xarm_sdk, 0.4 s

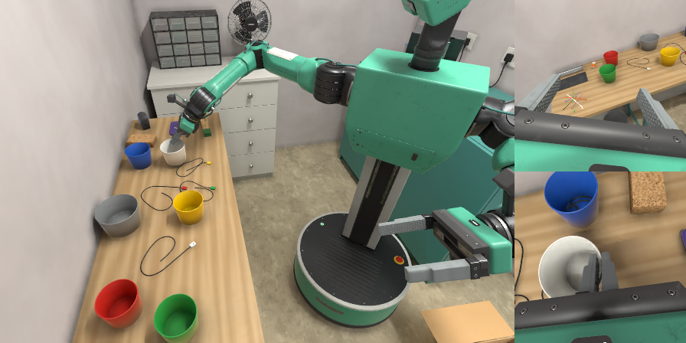R 395 -725 79, 41 -49 -77, -76 -65 1, 5. L 641 90 323, 53 -80 -27, -83 -42 -38, 110. Camera 974 48 693, -64 -42 -65, -55 83 0
right.set_servo_cartesian([394.6, -724.8, 78.8, 179.3, -39.4, -49.0])
right.set_gripper_position(40)
left.set_servo_cartesian([641.3, 90.0, 322.8, -125.3, -62.5, -114.5])
left.set_gripper_position(850)

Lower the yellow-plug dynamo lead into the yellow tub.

right.set_servo_cartesian([394.1, -735.8, 64.2, 179.2, -39.8, -49.0])
right.set_gripper_position(0)
left.set_servo_cartesian([641.2, 90.3, 322.9, -125.3, -62.5, -114.4])
